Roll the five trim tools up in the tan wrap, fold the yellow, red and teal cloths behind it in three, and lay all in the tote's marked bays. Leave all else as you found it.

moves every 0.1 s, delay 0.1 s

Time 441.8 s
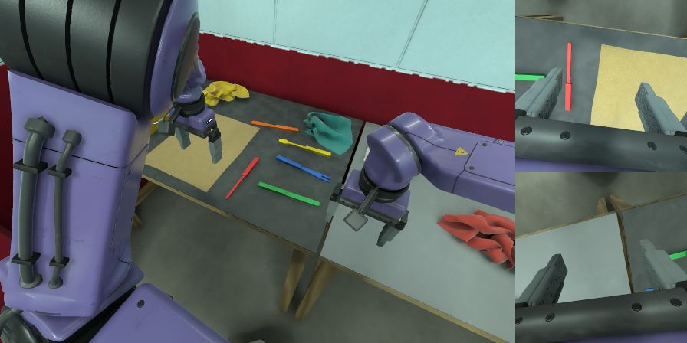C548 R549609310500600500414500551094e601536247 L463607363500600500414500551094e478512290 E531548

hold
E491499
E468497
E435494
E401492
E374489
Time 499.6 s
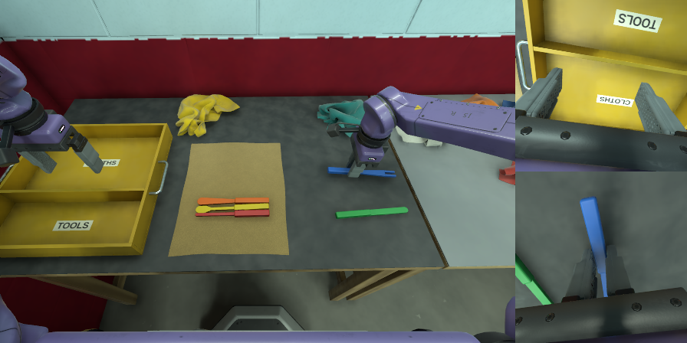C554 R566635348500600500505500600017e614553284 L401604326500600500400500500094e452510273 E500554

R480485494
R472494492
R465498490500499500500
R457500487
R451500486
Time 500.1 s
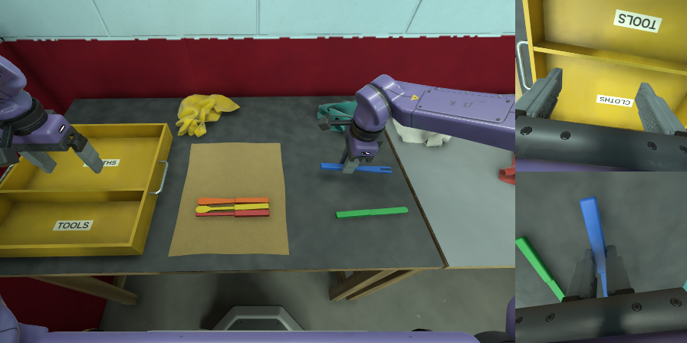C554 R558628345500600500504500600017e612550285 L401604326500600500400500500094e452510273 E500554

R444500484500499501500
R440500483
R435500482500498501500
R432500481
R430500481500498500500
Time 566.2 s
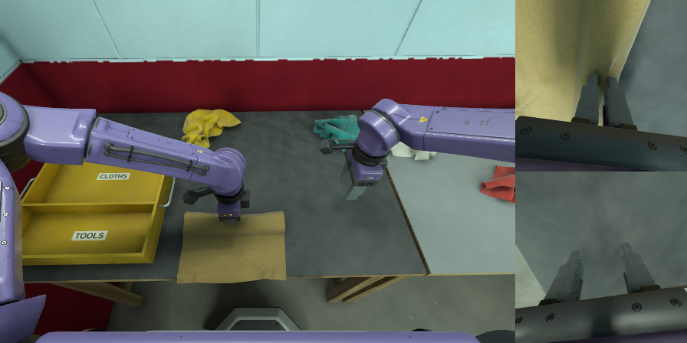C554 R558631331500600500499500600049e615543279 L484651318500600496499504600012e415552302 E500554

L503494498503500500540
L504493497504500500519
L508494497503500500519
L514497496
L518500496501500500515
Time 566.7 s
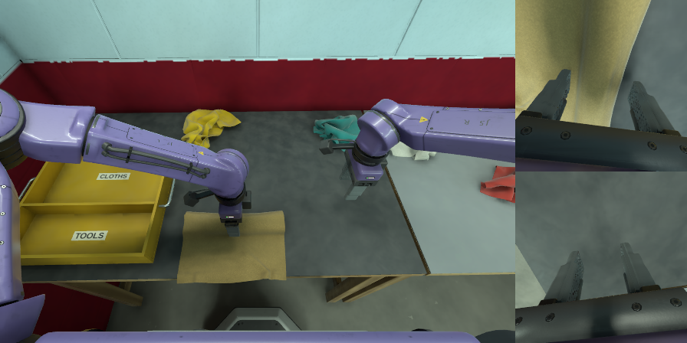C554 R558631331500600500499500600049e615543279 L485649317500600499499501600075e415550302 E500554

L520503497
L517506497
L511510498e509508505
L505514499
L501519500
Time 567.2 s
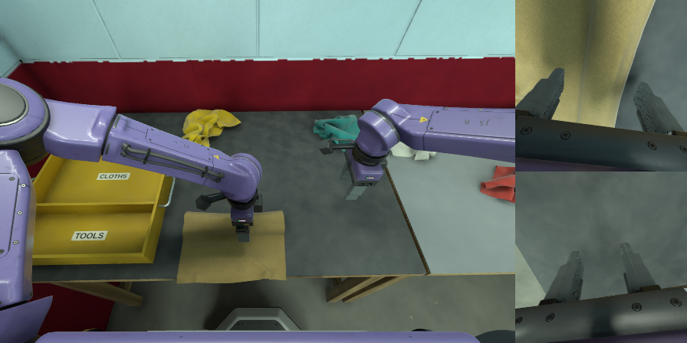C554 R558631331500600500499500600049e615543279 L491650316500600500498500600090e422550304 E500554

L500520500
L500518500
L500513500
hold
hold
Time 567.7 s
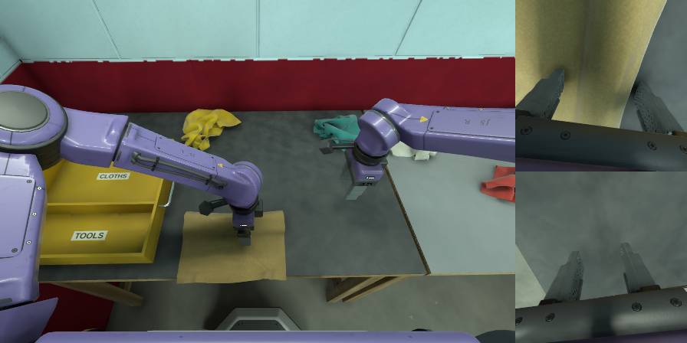C554 R558631331500600500499500600049e615543279 L492657316500600500498500600090e423555305 E500554

hold
hold
L500500500500500500487
hold
hold
hold
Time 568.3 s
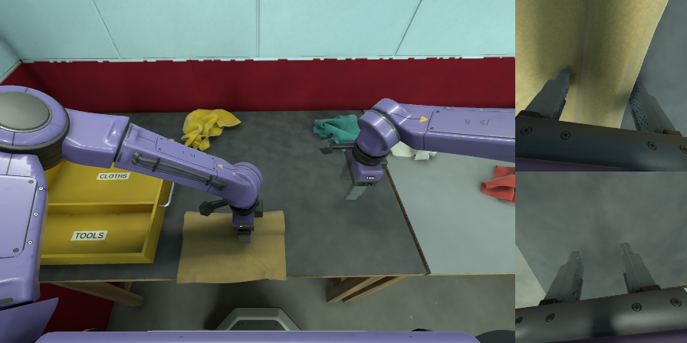C554 R558631331500600500499500600049e615543279 L492658316500600500498500600077e424555306 E500554

L500500500500500500487
hold
hold
hold
hold
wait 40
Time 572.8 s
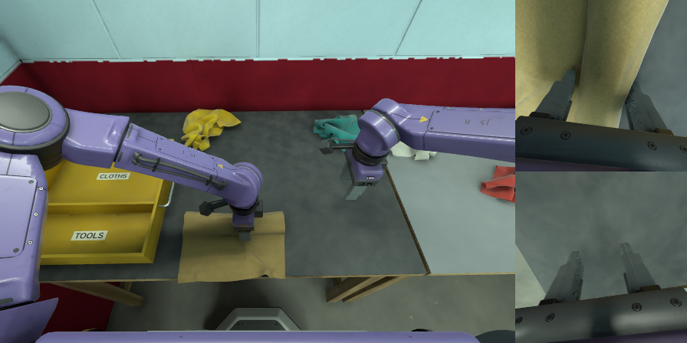C554 R558631331500600500499500600049e615543279 L492658316500600500498500600064e424555306 E500554

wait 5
L500500500500500500490
L500500500500500500490
L500500500500500500497
hold
L500500500500500500497
hold
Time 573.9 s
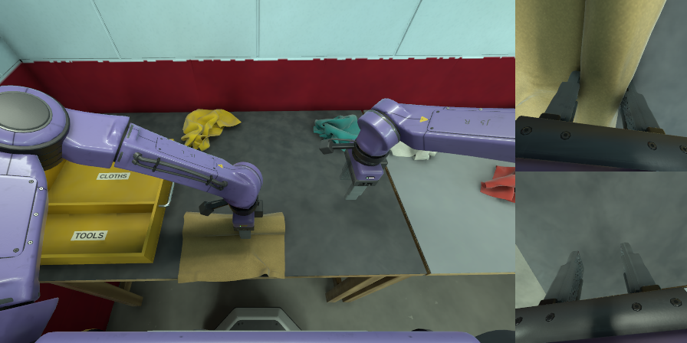C554 R558631331500600500499500600049e615543279 L492658316500600500498500600051e424555306 E500554

hold
L500500500500500500490
L500500500500500500490
L500500500500500500490
L500500500500500500490
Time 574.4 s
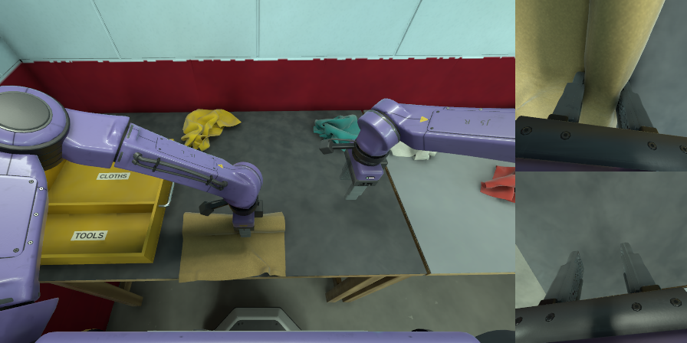C554 R558631331500600500499500600049e615543279 L492658316500600500498500600041e424555306 E500554

L500500500500500500490
hold
hold
hold
hold
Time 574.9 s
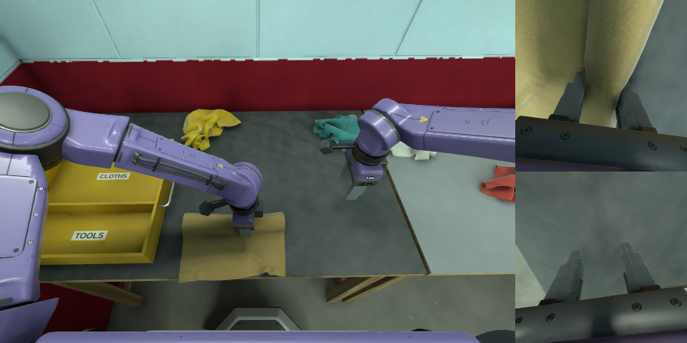C554 R558631331500600500499500600049e615543279 L492658316500600500498500600040e424555306 E500554

hold
hold
hold
hold
hold
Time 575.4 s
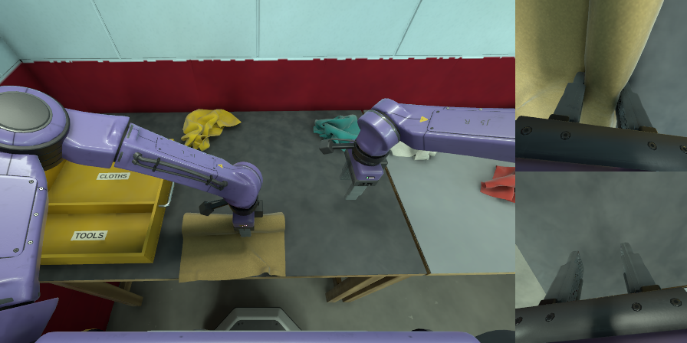C554 R558631331500600500499500600049e615543279 L492658316500600500498500600040e424555306 E500554

hold
hold
hold
hold
hold
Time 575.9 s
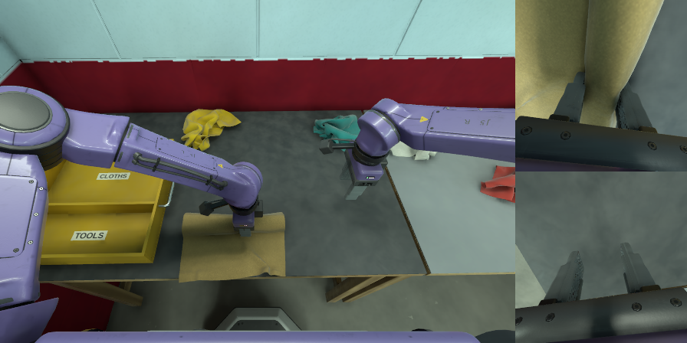C554 R558631331500600500499500600049e615543279 L492658316500600500498500600040e424555306 E500554

hold
hold
hold
hold
hold
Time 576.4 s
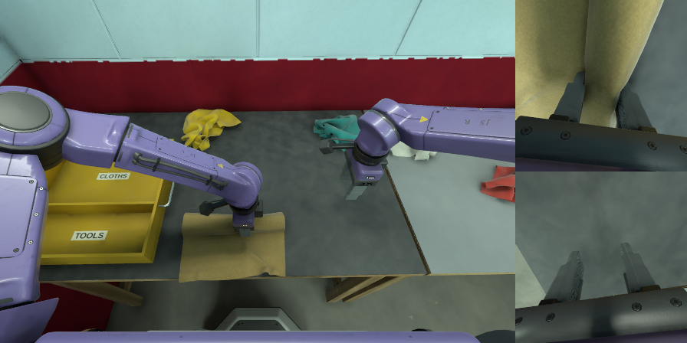C554 R558631331500600500499500600049e615543279 L492658316500600500498500600040e424555306 E500554

hold
hold
hold
hold
hold
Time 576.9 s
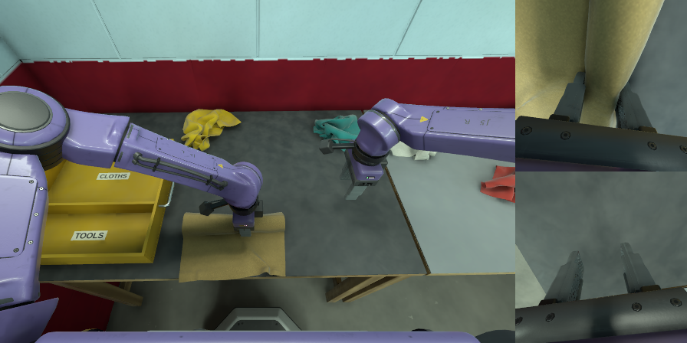C554 R558631331500600500499500600049e615543279 L492658316500600500498500600040e424555306 E500554

hold
hold
hold
hold
hold
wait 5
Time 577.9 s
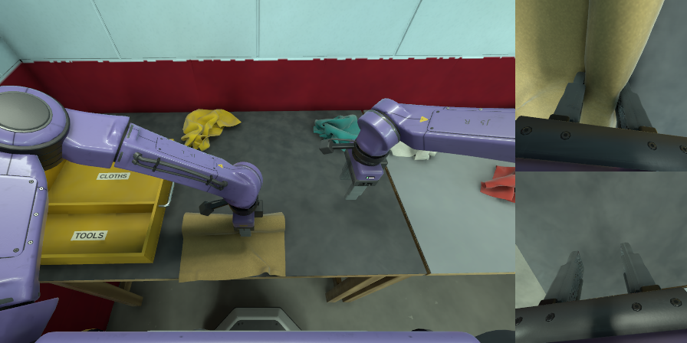C554 R558631331500600500499500600049e615543279 L492658316500600500498500600040e424555306 E500554

hold
hold
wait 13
L500499500
L500497500
L500494501
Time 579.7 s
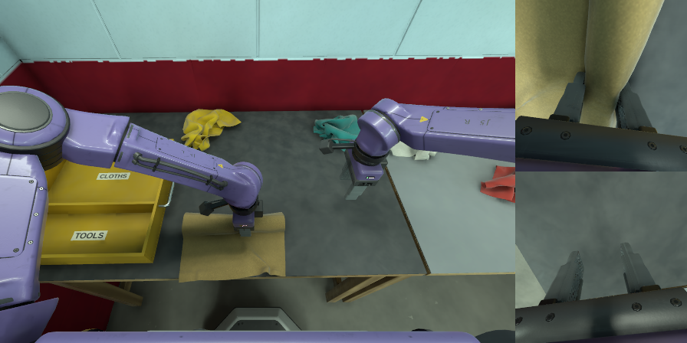C554 R558631331500600500499500600049e615543279 L492658316500600500498500600040e424555306 E500554

L500490502499500500500
L500487503
L500486503498500500500
L500486503e494497498
L499487503498500500500
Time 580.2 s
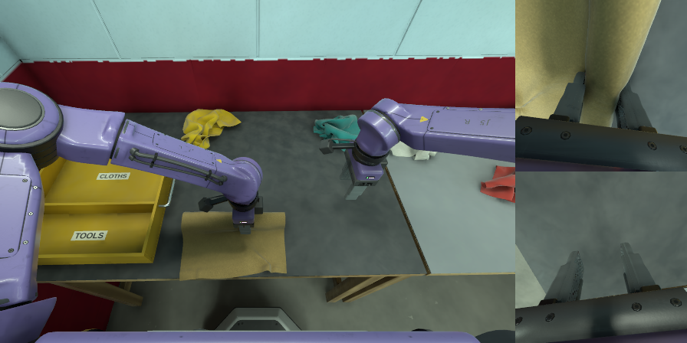C554 R558631331500600500499500600049e615543279 L492654317500600499499501600040e423553305 E500554

L499489503
L500492502
L500495501
hold
hold
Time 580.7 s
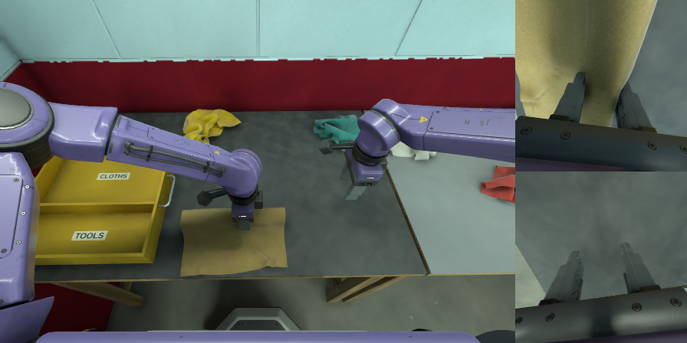C554 R558631331500600500499500600049e615543279 L492651318500600497499503600040e421553304 E500554

hold
hold
hold
hold
hold
hold
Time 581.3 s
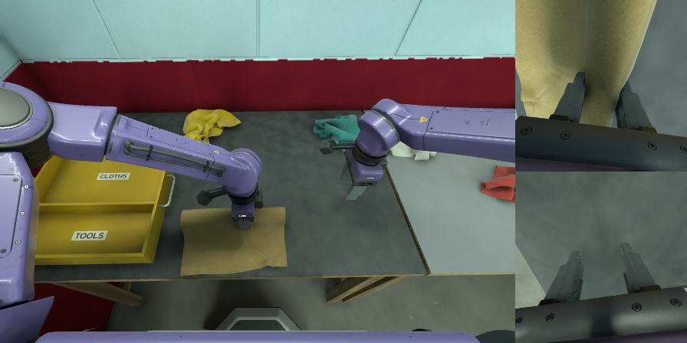C554 R558631331500600500499500600049e615543279 L492651318500600497499503600040e421553304 E500554

hold
hold
hold
hold
hold
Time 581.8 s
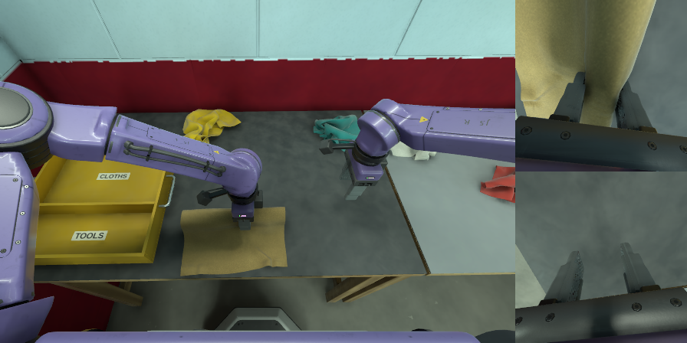C554 R558631331500600500499500600049e615543279 L492651318500600497499503600040e421553304 E500554

hold
hold
hold
hold
hold
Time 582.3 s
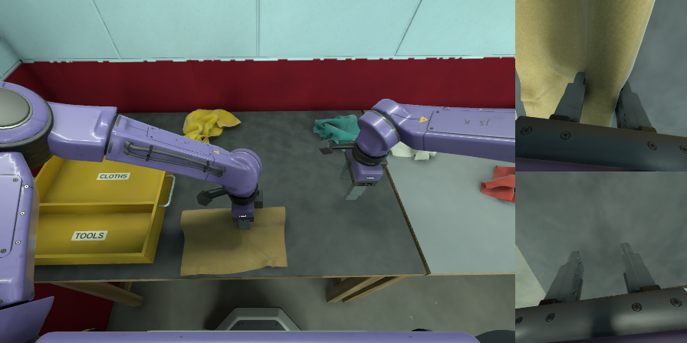C554 R558631331500600500499500600049e615543279 L492651318500600497499503600040e421552304 E500554

hold
hold
hold
hold
hold
hold
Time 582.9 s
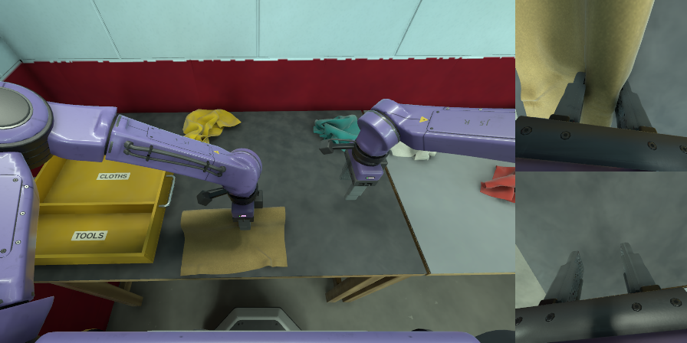C554 R558631331500600500499500600049e615543279 L492651318500600497499503600040e421553304 E500554

hold
hold
hold
hold
hold
hold
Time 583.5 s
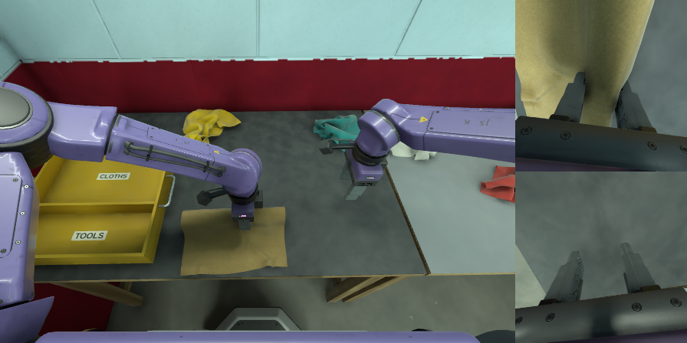C554 R558631331500600500499500600049e615543279 L492651318500600497499503600039e421553304 E500554

hold
hold
hold
hold
hold
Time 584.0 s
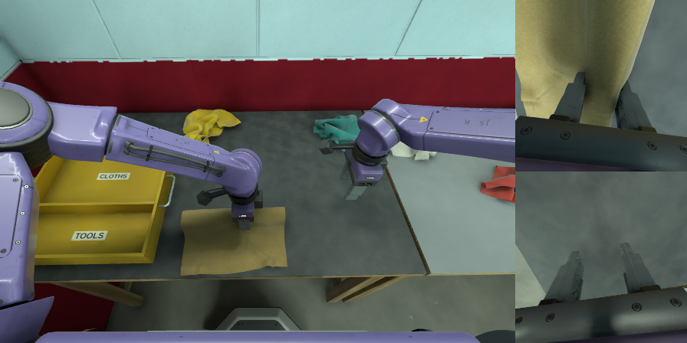C554 R558631331500600500499500600049e615543279 L492651318500600497499503600039e421553304 E500554

hold
hold
hold
hold
hold
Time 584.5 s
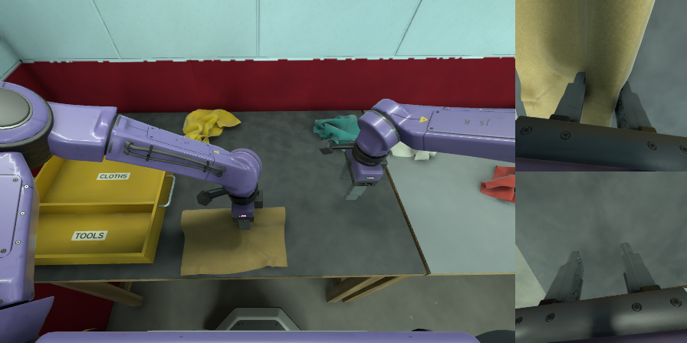C554 R558631331500600500499500600049e615543279 L492651318500600497499503600039e421553304 E500554

hold
hold
hold
hold
hold
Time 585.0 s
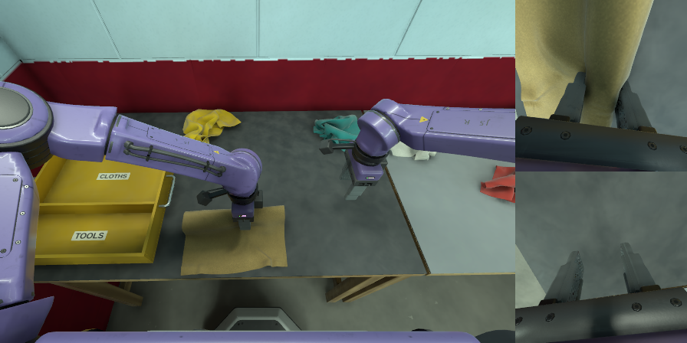C554 R558631331500600500499500600049e615543279 L492651318500600497499503600039e421552304 E500554

hold
hold
hold
hold
hold
hold
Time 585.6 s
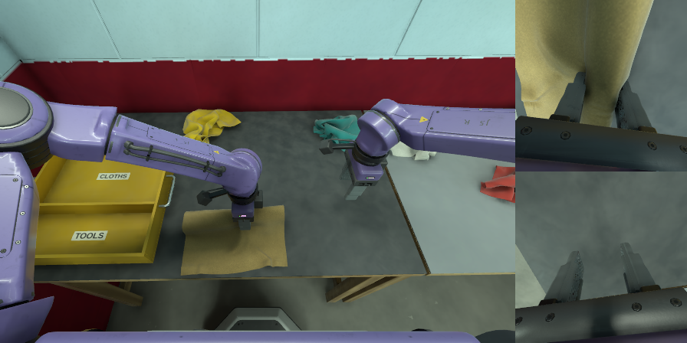C554 R558631331500600500499500600049e615543279 L492651318500600497499503600039e421553304 E500554

hold
hold
hold
hold
L500495502499500500500
L500490504497500500500
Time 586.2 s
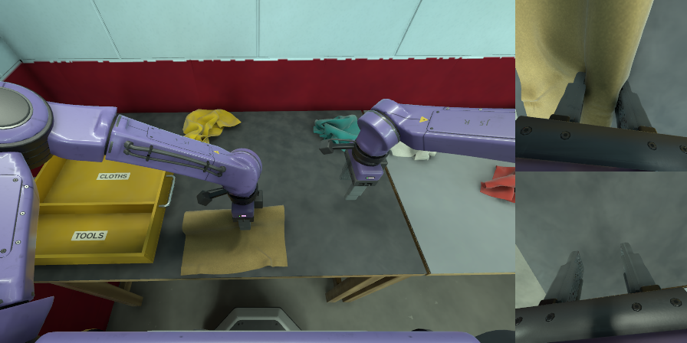C554 R558631331500600500499500600049e615543279 L492651318500600497499503600039e421553304 E500554

L500481508495500500500
L500475511493500500500
L500471514492500500490
L500470516491500500469
L500475514492500500500
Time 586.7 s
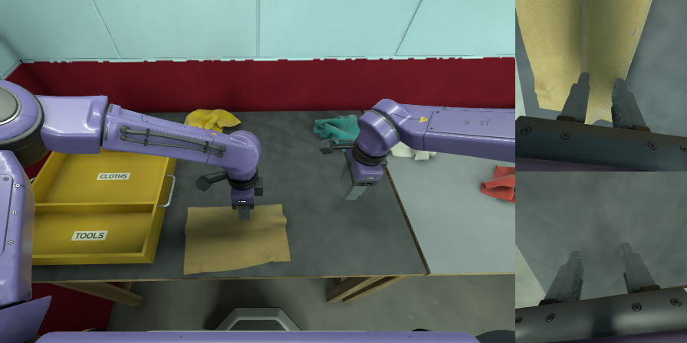C554 R558631331500600500499500600049e615543279 L492643322500599490498510599018e420551304 E500554

hold
hold
hold
hold
hold
R500500500500501500503 L499500500500500500510
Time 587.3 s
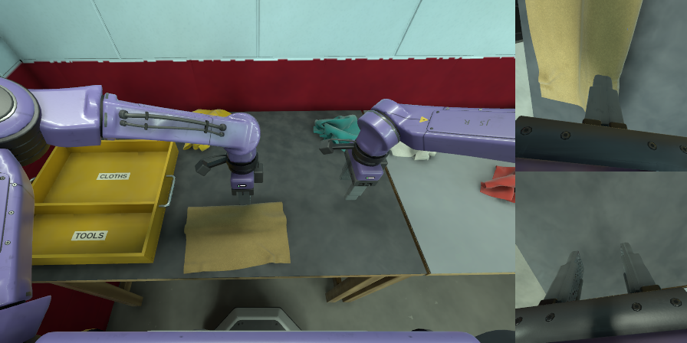C554 R558631331500600500499500600049e615543279 L492638324500599484498516599000e421550303 E500554

R499500500500502500500 L499500500500500500509
R498500500500504500500 L498500500
R497500499500505500500 L497500499501500500504
R497501499500508500500 L495500499
R496501499500510500503 L494500499501500500504
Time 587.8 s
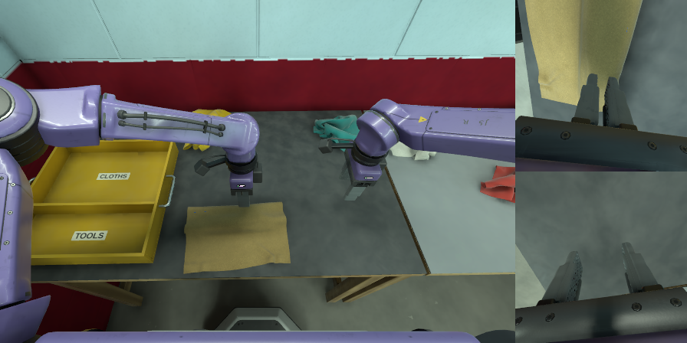C554 R558631331500600500503500600052e615543279 L491638324500599484499516599012e420550303 E500554

R495501499500512500500 L493501499
R494501500500514500500 L492501499501500500504
R493501500500516500500 L491501499
R492501499500517500503 L491501499501500500504
R492502499500519500500 L490501499502500500500
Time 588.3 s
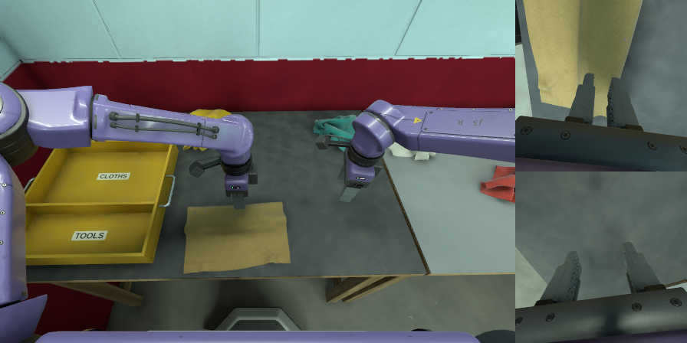C554 R555632331500600500521500598058e614543280 L488638324501599485498515599024e418549302 E500554

R492502499500520500500 L489501498502500500504
R491502499500522500500 L488500498
R490502499500523500500 L488500498502500500504
R490502499500524500500 L487501498
R490502498500524500504 L487501498502500500504
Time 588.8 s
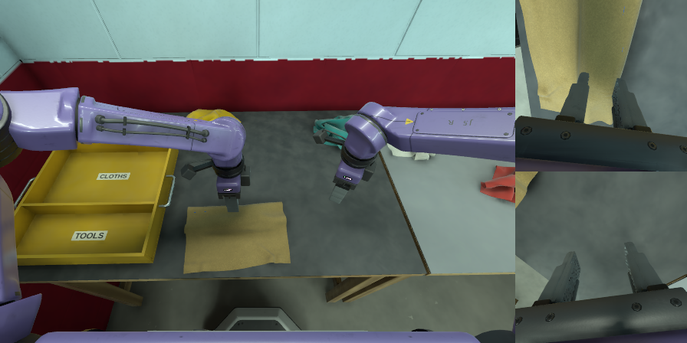C554 R552633331500600500547500588058e612543282 L484638323501599488499512599032e414548301 E500554

R490502498500525500500 L487501499
R489503498500525500500 L487501498502500500504e488501495
R488503498500526500500 L486501498e488502495
R488503499500526500500 L486501498502500500504e487502494
R488503499500526500500 L486501499
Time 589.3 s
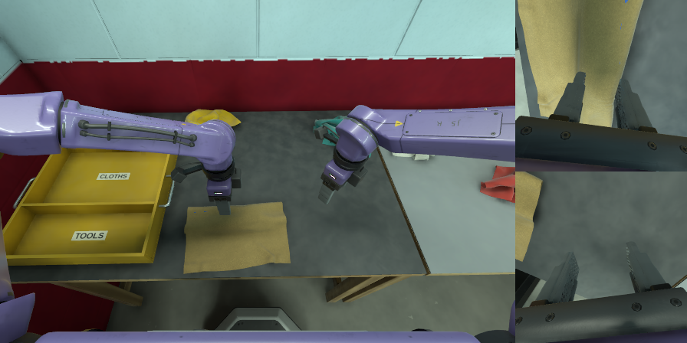C554 R548634330500600500574500567062e610544284 L479639323501600490499510600044e409548298 E500554

R489503498500525500504 L487501498502500501504
R489502498500525500500 L487501498
R489502498500525500500 L487501498502500500504
R489502498500524500500 L488501498
R489503499500523500500 L488502499502500500504
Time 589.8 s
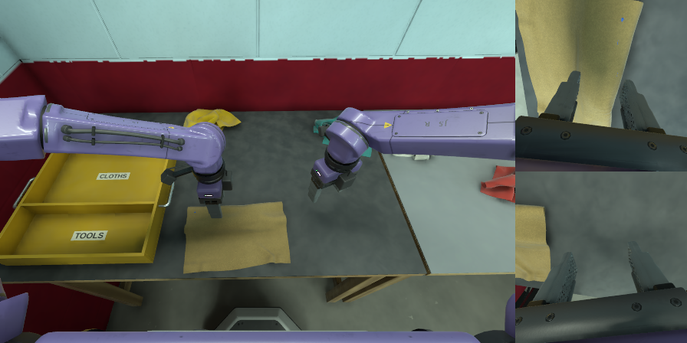C554 R543634329500600500592500538066e607544287 L474639322500600493498507600052e405547296 E500554

R489503499500522500500 L488502499
R489503499500521501504 L489501499501500501504
R490502498500520501500 L490501499501500500500
R490502498500519500503 L491501499501500500500
R490503498500519500500 L491501498501500500500
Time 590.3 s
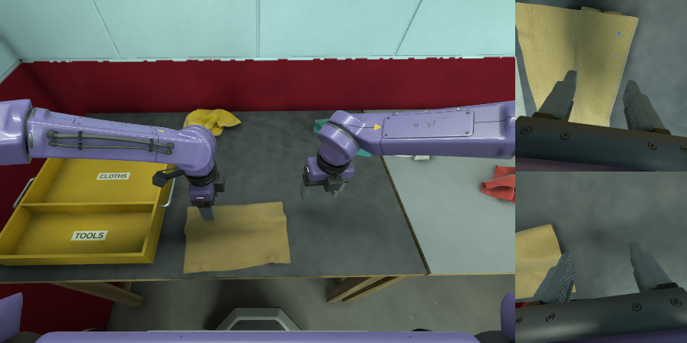C554 R539636329499600500599501510072e605544289 L469639322500600494498506600060e401547294 E500554

R490503498500519500500 L492501498501500500504
R490503498500519500500 L492501499
R490503498500520500503 L492502499501500500503
R489503498500521500500 L492502499e492504496
R489503498500522500500 L492502499501500500500e492504496
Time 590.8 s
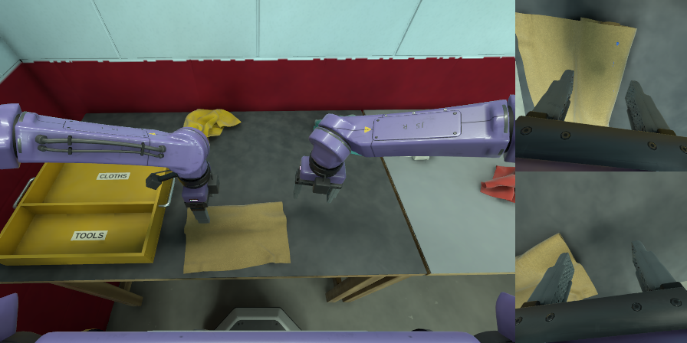C554 R535637328500600500599500484075e602545292 L466640321500600496498504600067e398547292 E500554

R488503497500523500500 L492502499e492504496
R488504497500523500503 L492502499501500500504
R488504497500524500500 L492502498
R487504497499525500500 L492502499501500500500
R487504497499525500500 L492502499
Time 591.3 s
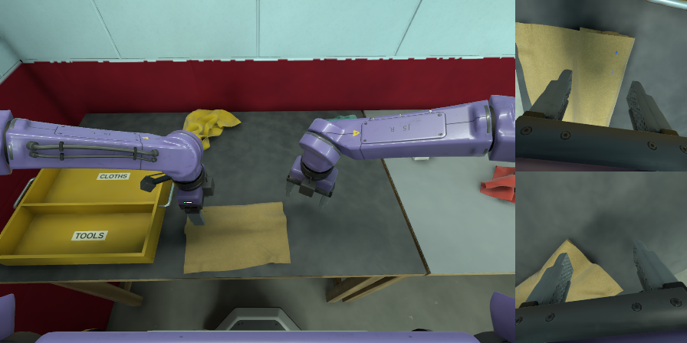C554 R531638327500600500589500454078e599546294 L463641321500600497498503600071e395549290 E500554

R487504497500526500503 L492502499501500500505
R487504497500526500500 L492502498
R487504496500526500500 L492502499501500500500
R488504496500526500500 L493502499
R488504497500525500504 L493502499501500501504
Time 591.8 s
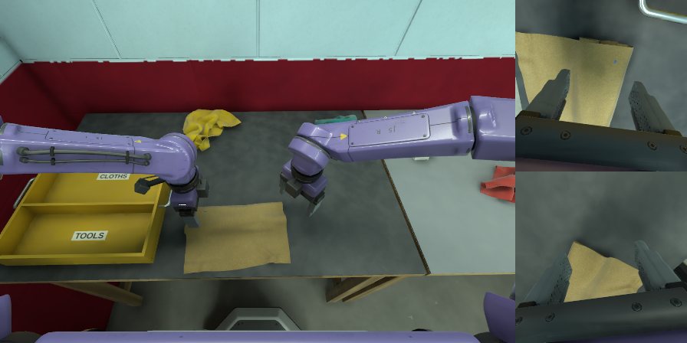C554 R526640326500600500568500427081e596547297 L460642320500600498498502600076e393550288 E500554

R488504497500525500500 L493502499
R488504497500524500500 L493501499
R489504497500523500500 L493501499501500500500
R489503497500522500503 L494502499501500500505
R490503497500521501500 L494502499
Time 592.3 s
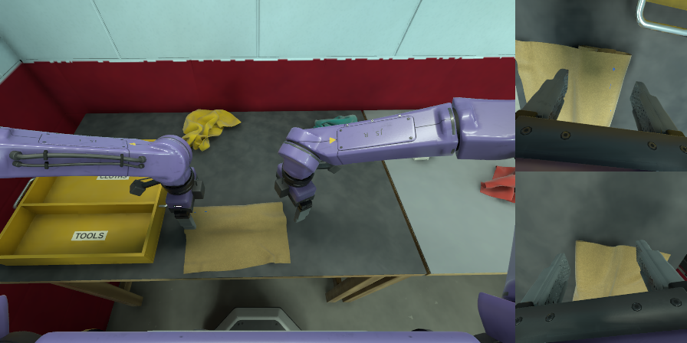C554 R521642325500600500540500409088e592549299 L457643320500600499498501600085e391550286 E500554

R490503497500520501500 L495502499
R491503498500518500500 L495501499
R492503498500516500503 L496501499500500500504
R493502498500515500500 L496501499
R494502498500513500500 L496501500500500500503
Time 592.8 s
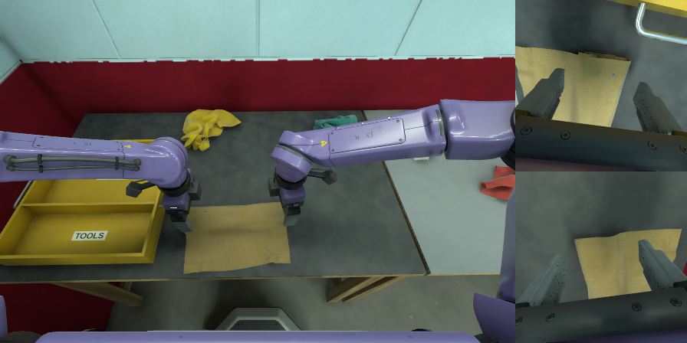C554 R518643324500600500516500401091e590550301 L455643320500600500498500600089e389550285 E500554

R495502498500511500500 L497501500
R496502499500509500503 L498501500
R497501499500506500500 L498501500501500500500
R497501500500504500500
hold
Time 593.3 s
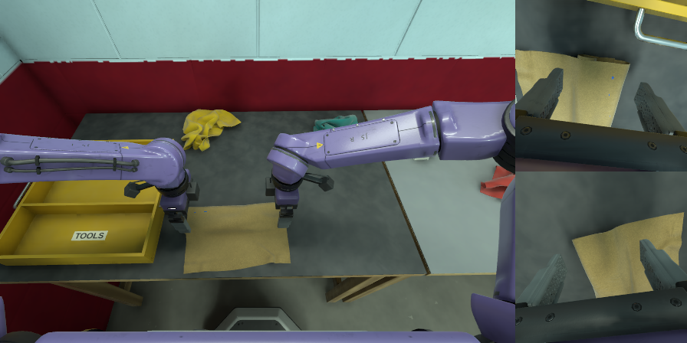C554 R516644323500600500503500400094e588551302 L454644320500600500498500600092e389551284 E500554

R499500500 L500500499
R500500500500501500500
hold
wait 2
R499507501e496500501 L498507500e498506501
R498514502 L495514501e497510501
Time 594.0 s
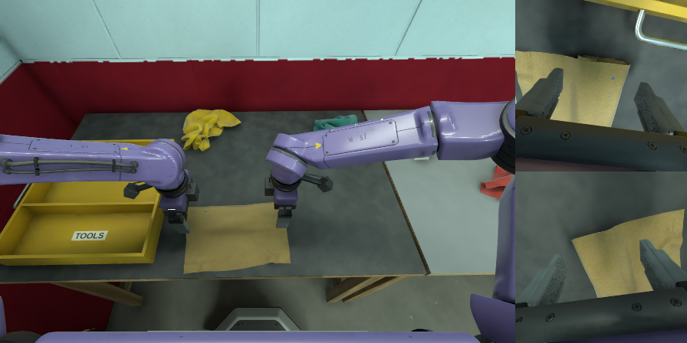C554 R516644323500600500501500400094e588551302 L454644319500600500498500600092e388551284 E500554

R497523502 L493523501e498514503
R497527503 L492527502e499514504
R498527502 L494527501e500513505
R499523501 L497523501
R500519499 L499519500
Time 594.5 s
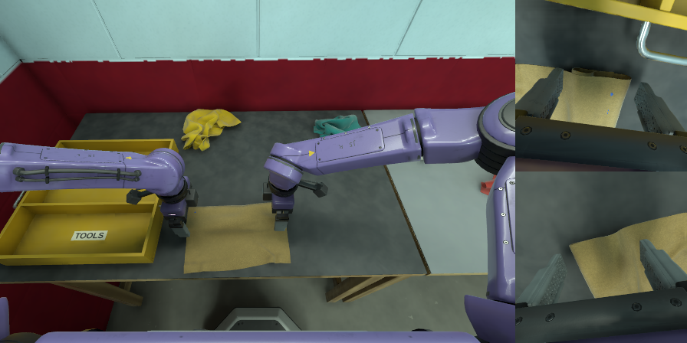C554 R515652324500600500501500400094e585555304 L452652320500600500498500600092e388555285 E500554

R500516500 L500516499
R500512500 L500512500
R500509500 L500509500
hold
hold
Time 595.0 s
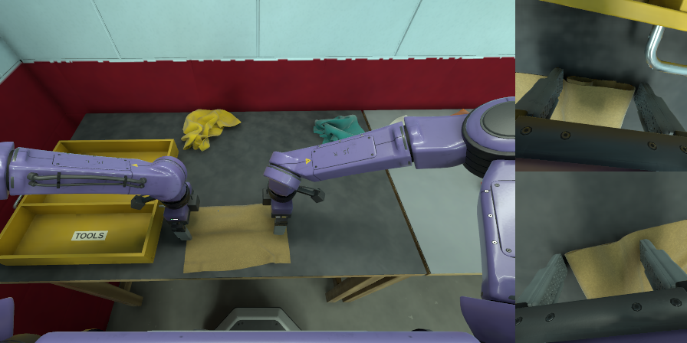C554 R515658324500600500501500400094e584558305 L452658320500600500498500600092e389558287 E500554

R500501500
hold
hold
R500500500500500500488 L500501500500500500490
hold
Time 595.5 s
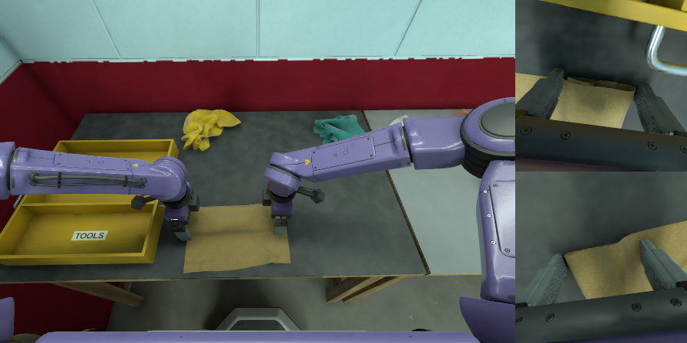C554 R515658324500600500501500400094e583559306 L452658320500600500498500600092e389558287 E500554

hold
R499500500
R499500500500500500490 L500501500500500500490
R499500499 L501501500501500500490
R499500499500500500490 L501501500501500500490
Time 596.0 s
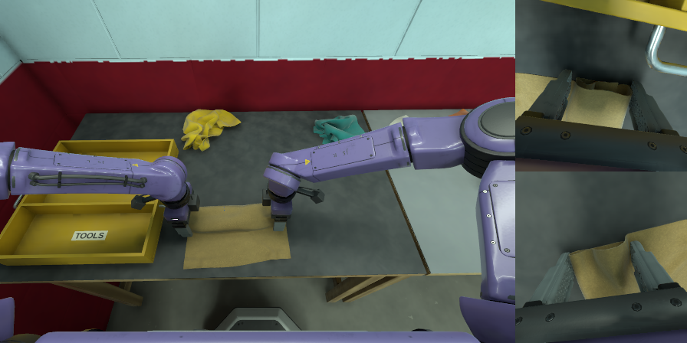C554 R514658324500600500501500400072e583559306 L452658320500600500498500600072e389558288 E500554

R498500498500500500490 L502501500501500500490
R498500498500500500490 L502501500500500500490
R497500498500500500490 L502501500500500500490
R497500498500500500490 L502501500500500500490
R497500498500500500490 L502501499500500500490
